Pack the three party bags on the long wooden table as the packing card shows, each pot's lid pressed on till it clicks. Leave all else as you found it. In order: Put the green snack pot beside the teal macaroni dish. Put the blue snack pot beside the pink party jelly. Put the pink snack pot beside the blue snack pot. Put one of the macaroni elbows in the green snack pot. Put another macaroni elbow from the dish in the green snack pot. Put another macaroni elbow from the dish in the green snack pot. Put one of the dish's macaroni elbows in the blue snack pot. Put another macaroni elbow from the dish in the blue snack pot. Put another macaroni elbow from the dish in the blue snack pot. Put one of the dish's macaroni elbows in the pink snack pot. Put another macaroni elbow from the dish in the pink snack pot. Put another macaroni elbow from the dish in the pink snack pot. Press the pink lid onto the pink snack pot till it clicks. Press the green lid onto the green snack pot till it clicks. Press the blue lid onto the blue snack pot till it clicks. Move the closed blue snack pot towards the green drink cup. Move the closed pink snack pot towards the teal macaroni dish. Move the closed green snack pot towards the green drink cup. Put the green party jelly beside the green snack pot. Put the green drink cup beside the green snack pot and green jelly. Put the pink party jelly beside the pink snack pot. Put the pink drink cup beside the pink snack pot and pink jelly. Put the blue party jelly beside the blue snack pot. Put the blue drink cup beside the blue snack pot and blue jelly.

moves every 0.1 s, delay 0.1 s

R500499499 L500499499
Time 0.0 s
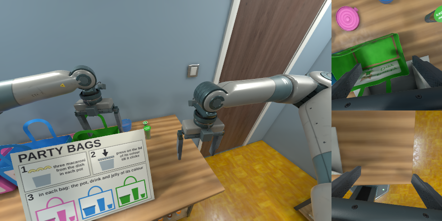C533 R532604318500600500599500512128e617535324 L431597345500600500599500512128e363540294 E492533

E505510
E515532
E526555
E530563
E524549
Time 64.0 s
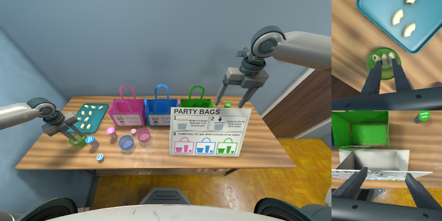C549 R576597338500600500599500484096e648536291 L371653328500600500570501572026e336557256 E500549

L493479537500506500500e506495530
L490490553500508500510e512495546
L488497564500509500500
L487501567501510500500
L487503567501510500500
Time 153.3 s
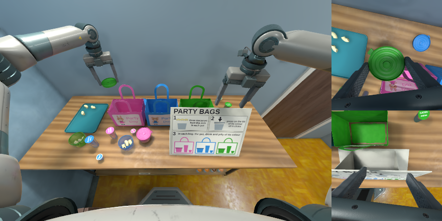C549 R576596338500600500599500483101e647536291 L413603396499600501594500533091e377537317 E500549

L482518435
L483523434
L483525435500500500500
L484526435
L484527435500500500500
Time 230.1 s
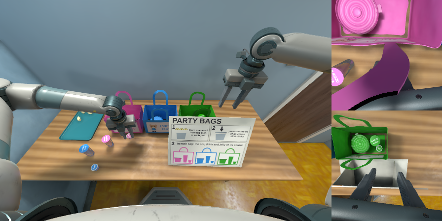C549 R575598337500600501599500485054e647536291 L447650327500600500599500516031e368555311 E500549

L499430499
L499430499
L500430499
L500430498
L500430499e500461490
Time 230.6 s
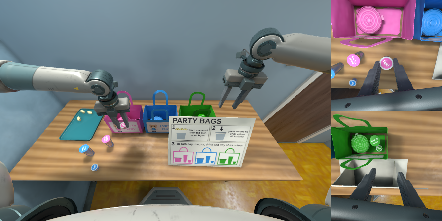C549 R575598337500600501599500485054e647536292 L447621328500600500599500516031e365538308 E500549

L500432500e502462490
L502443509500502500500
L506457521500505500500
L510475539500509500500
L513491552500512500500
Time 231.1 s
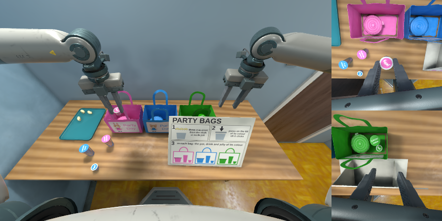C549 R575597337500600501599500485054e647536292 L448595330500600500599500514031e366524305 E500549

L513513552500511500500e525509527
L511532542501509500500e521516524
L506549525501506500500
L502558511502503500500
L500555502
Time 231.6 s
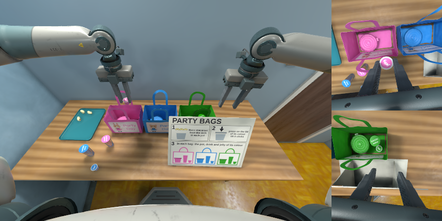C549 R575598337500600501599500485054e647536291 L453600348500600499600500500031e375528313 E500549

L499544499
L500527498
hold
L500503499
hold
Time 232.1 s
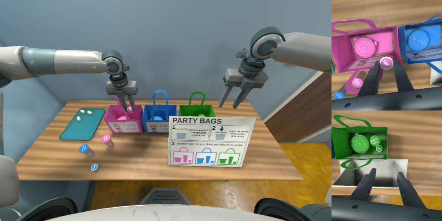C549 R575597337500600501599500485054e647536291 L453617350500600500600500499031e376537316 E500549

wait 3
L499499499
hold
hold
L499511499
L499524499e503511504
L499540499
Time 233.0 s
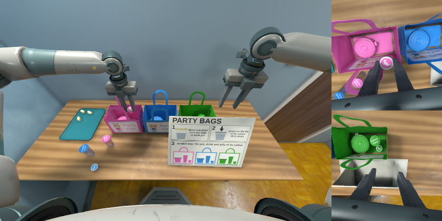C549 R575597337500600501599500485054e647536291 L453618350500600500600500499031e375538316 E500549

L500551499
L500557498
L500560498
L500559498e507533506
L499556498
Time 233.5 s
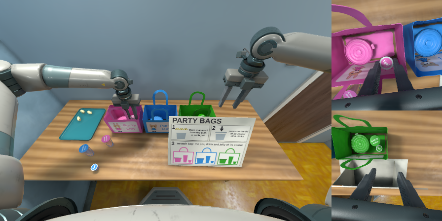C549 R575597337500600501599500485054e647536291 L453638350500600500600500499031e377549318 E500549

L499545498
L499534499500500500500
L500524499
L500518499500500500510
L500512499500500500508
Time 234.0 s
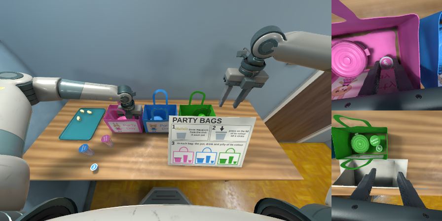C549 R575597337500600501599500485054e647536291 L453656350500600500600500499031e379558320 E500549

hold
hold
hold
hold
L500488498
L500475499
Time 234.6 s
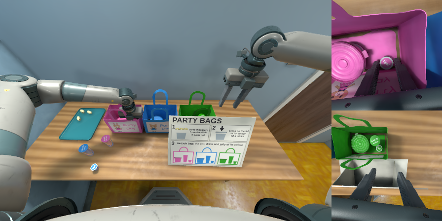C549 R575597337500600501599500485054e647536291 L453660350500600499600500499039e379560320 E500549

L500456499
Re499500502 L499443499e495467497
L500435499e495462496
Re499497502 L499432499e496460494
L500431499
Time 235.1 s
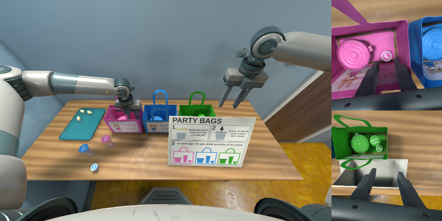C549 R575597337500600501599500485054e647536291 L453640350500600500600500499039e377547318 E500549

L500430499
L500430499
L499430499
L499430498e502463493
L497434496
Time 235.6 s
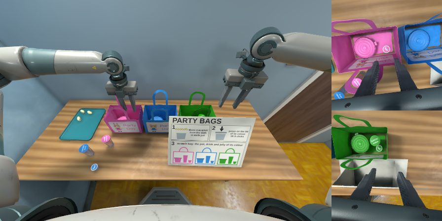C549 R575597337500600501599500485054e647535291 L453614350500600500600500499039e375536316 E500549

L485452487
L471473475
L457490465500501500500
L450497459500501500523e456507456
L446501456500500500500e455510450
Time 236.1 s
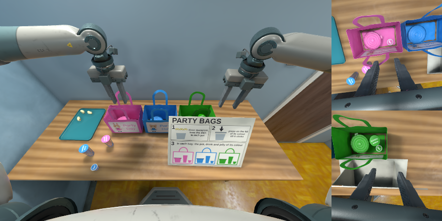C549 R575598337500600501599500485054e647536291 L445596343500600500600500499039e367527307 E500549

L447505456e457514448
L456520463500500500500e463521454
L465538470e473527465
L475554478e482529477
L482562484
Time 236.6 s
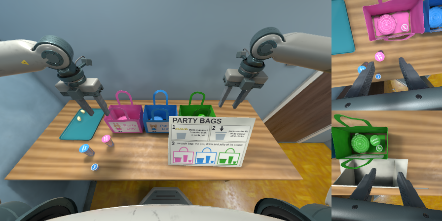C549 R575597337500600501599500485054e647536292 L425602328501600501600499499062e350534287 E500549

L486564487
L488563488
L490553490
L492541492
L495524495
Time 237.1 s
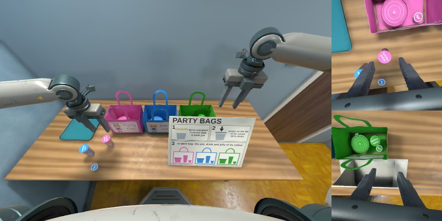C549 R575597337500600501599500485054e647536292 L419628323500600500600500499062e345547281 E500549

hold
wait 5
L501499499
hold
hold
L500511499
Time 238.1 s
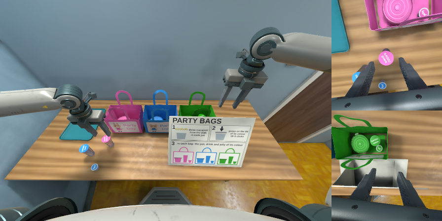C549 R575597337500600501599500485054e647536292 L417634322500600500600500499062e345550280 E500549

L500523499e504506507
L499531499
L499532499
L499529499
L500524499500500501500
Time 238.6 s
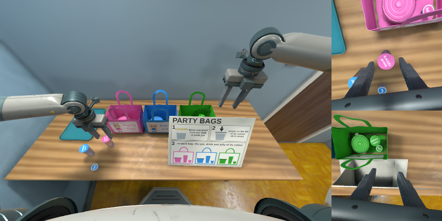C549 R575598337500600501599500485054e647536292 L417644322500600500600500499062e346554282 E500549

L501514499
hold
L500501499
L500500499500500500480
hold
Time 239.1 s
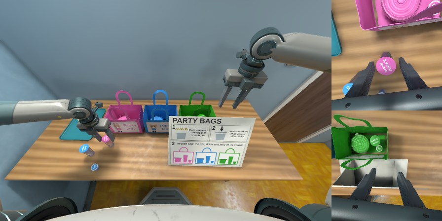C549 R575598337500600501599500485054e647536292 L417649322499600500600501499062e346555284 E500549

hold
hold
L500497499
L500487499500500500495
L500474499
L501456499
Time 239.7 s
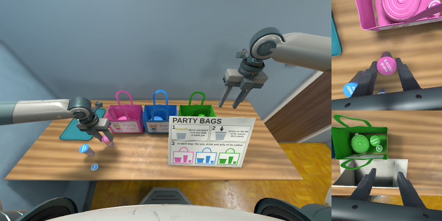C549 R575598337500600501599500485054e647536292 L417648322499600500600501499046e346555283 E500549

L502442500500499500500e497477494
L502433502500498500500e498472495
L503430503500497500500e501471498
L505430504500497500500e503471501
L506430505500497500500e506470504
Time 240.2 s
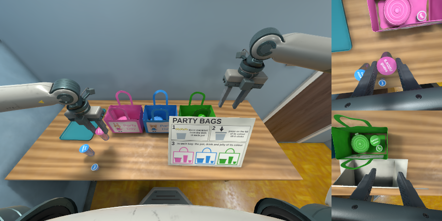C549 R575598337500600501599500485054e647536292 L418626323500600500600500501046e345546280 E500549

L507430506500496500500
L507429506500496500500
L507430506499495500500
L508432509499494500500
L514442517500490500500e519467519
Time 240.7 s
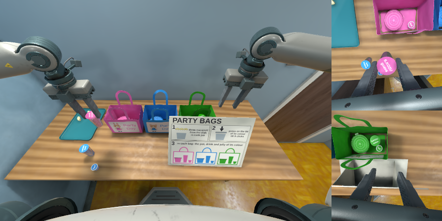C549 R575597337500600501599500485054e647535292 L420596325500600500600500506046e347534282 E500549

L522455525500485501500
L529472533500480501500
L533486537500478500500
L534495539501477500500
L534498539501477500500
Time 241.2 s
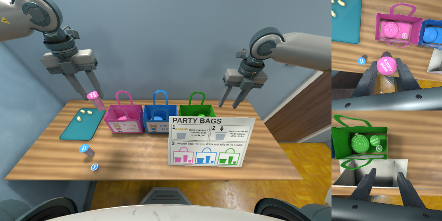C549 R575597337500600501599500485054e647536292 L429579336499600499596501528046e357522293 E500549

L533499539501476500500
L533503538501477500500e536490533
L529518533501480500500e531499530
L524536527501483500500e524510527
L518552520501487500500e516520523
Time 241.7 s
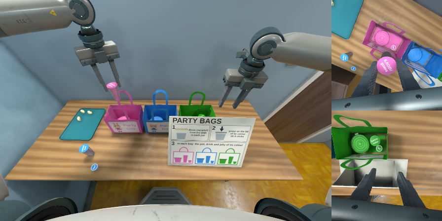C549 R575597337500600501599500485054e647535291 L443580352499600499582501558046e372517307 E500549

L513559515501490499500e511526520
L508554510501493499500
L506542507501495499500
L503526503
hold
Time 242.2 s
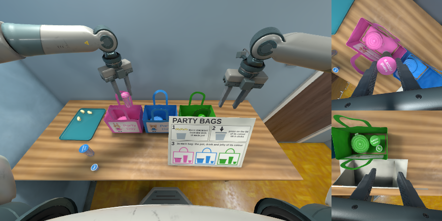C549 R575597337500600501599500485054e647535291 L449602359500600499572501569046e377526315 E500549

hold
hold
hold
hold
hold
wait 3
